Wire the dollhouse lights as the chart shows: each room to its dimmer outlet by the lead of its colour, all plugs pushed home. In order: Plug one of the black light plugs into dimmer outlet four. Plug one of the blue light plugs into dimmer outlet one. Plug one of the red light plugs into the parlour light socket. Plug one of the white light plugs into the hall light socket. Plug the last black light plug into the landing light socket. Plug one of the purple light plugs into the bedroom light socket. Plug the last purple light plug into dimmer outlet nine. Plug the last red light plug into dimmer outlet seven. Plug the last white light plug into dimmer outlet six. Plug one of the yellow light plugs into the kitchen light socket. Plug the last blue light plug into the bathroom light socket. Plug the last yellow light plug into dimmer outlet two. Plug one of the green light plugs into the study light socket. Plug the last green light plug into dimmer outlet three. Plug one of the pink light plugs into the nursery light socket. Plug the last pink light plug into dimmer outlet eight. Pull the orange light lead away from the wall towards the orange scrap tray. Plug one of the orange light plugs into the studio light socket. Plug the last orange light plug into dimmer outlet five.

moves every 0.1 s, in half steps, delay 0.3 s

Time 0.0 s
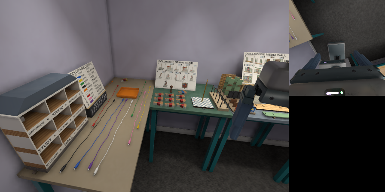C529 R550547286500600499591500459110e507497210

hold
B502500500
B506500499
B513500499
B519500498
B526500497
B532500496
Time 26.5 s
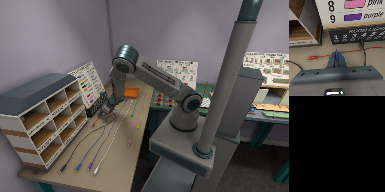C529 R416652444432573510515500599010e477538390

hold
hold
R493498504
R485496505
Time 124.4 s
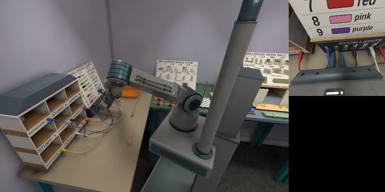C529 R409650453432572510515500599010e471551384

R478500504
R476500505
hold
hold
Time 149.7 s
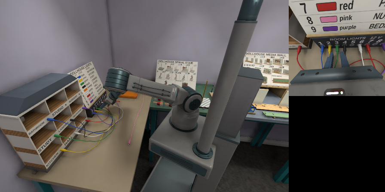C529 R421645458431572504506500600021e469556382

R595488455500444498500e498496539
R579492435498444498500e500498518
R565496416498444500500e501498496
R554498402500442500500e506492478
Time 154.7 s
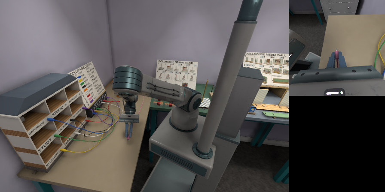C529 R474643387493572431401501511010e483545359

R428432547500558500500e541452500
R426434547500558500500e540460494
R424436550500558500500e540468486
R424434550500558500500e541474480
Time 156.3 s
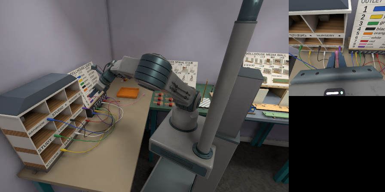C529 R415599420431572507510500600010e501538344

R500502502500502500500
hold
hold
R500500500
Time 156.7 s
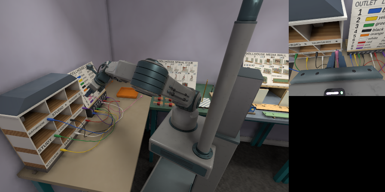C529 R412600421432572511516500599010e500540344

hold
hold
R494498501
R489496504
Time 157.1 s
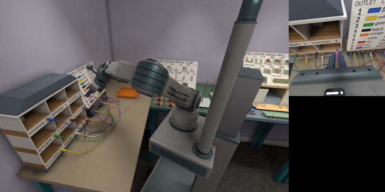C529 R412600421432572511516500599010e500540343

R479496506
R473494507
R473496507
R479496506
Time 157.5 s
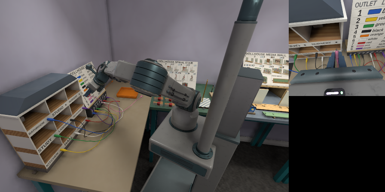C529 R410599422432572511516500599010e499540345

R482498504
R482500504e487510505
R482500504e487510505
R482500504e487510505
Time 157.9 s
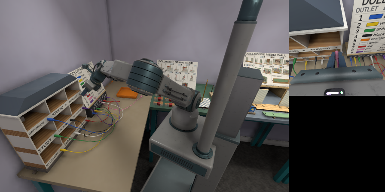C529 R405598423432572511516500599010e496540347

R480500504
R476502505
R478502504
R476500505
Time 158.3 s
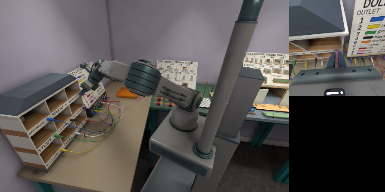C529 R403598423432573511516500599010e494542348

hold
hold
R490500502
R500500500
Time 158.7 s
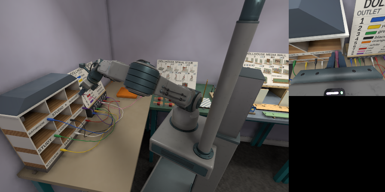C529 R403598423434574511516500599010e493542348

R504500499
R502500500500500502510
R502500500500500500509
hold
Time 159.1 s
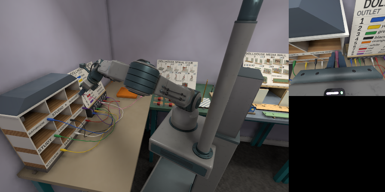C529 R403598423432573511516500599010e495541348

hold
hold
hold
hold
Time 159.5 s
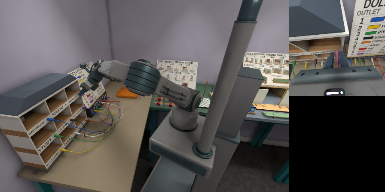C529 R403598423432573511516500599019e495541347

hold
hold
R502498502
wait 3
R508496498
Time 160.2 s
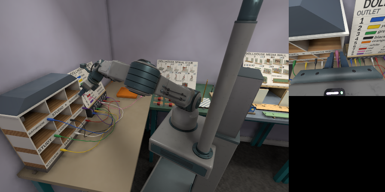C529 R403598423432573511516500599019e495541347

R518490496500500500505
R534482497498502500500e524486487
R549478498496506501500e532482486
R567486509494514501500e537480482
R582500520490520502500e538480484
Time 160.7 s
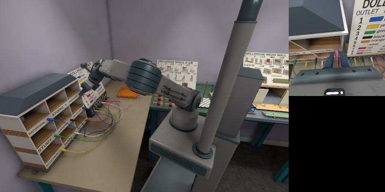C529 R406597423432573511516500599024e497539346

R594514532486528503500e534482485
R600524539483534505500e528486488
R597528548485538507500e519490494
R589534558485538507500e501496504
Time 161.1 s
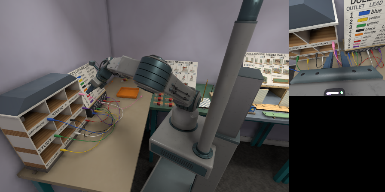C529 R420595425432572514526506596024e505536343

R576536575487536507500e477500519
R568538584489536506500e460504533
R561540590493536504500e451508540
R561540590495536503500e445512543
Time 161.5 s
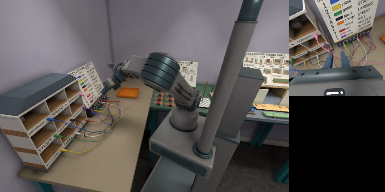C529 R439601436434571524549518585024e505534344

R559540592496536503500e440518549
R559540592496538503500e439524551
R559540592498538500500e439530553
R559540590500536500500e440534555
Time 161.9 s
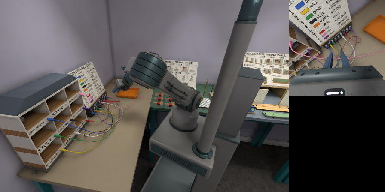C529 R451609454439570536568524569024e494536353

R559540590504536497500e442538556
R561540590503536495500e442542558
R560540588504536491500e449542559
R559540590504536491500e451542563
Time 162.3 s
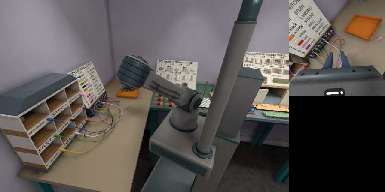C529 R463617472449570550583525550024e482543364

R556538589504536489500e458540565
R558540588504538487500e463538569
R554548585503538485500e465542568
R549558580501536484500e467544572
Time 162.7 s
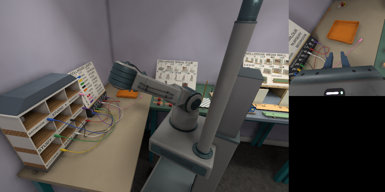C529 R474625490467571562594519528024e472551377

R541564573500536482500e476536574
R537564564501534484500e484522575
R525552546500526488500e492510563
R516536529500516492500e499500547
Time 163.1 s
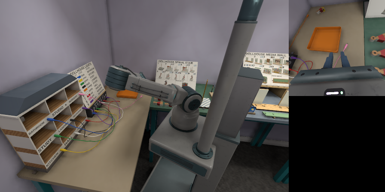C529 R485636507492572569600508503024e466560392

R507516515e501496524
R503504505500502498500e500500508
hold
R500500498
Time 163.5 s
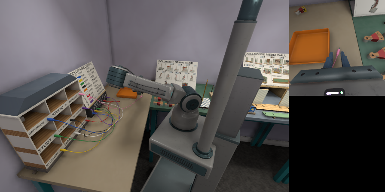C529 R489645516509572569599500487024e465560402

hold
hold
R504510507500506500497e509478525
R505520517500514500497e518458551
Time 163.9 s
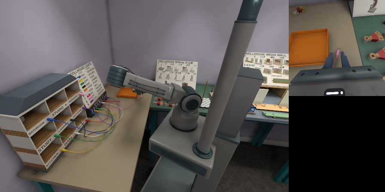C529 R490645516510572569599500486024e464561402

R507532525500520500500e534434587
R505536527500522500500e552420616
R502534520500516500500
R500528510
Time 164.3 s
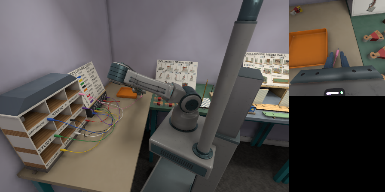C529 R490648519514572568598499480021e468554411

R498522498
R498512498
R502504502
R502502500
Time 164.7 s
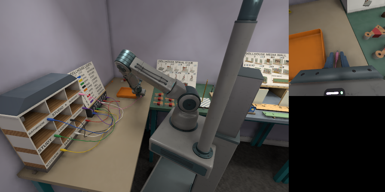C529 R491655522520572566596499472021e470551421

hold
hold
R500500502500500500479
R500500500
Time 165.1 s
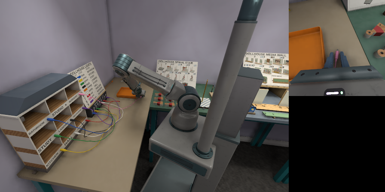C529 R491656522520572566596499472021e470552420

hold
hold
hold
hold
